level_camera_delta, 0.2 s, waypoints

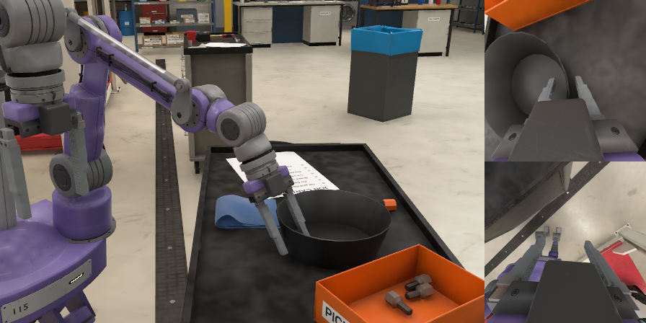R -260 285 625, 0 100 0, -59 0 -81, 80. L 92 468 817, 40 88 -24, -86 26 -44, 40. Camera 1448, 0 35 94, 100 1 0

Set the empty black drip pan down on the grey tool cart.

R500500500 L496490503
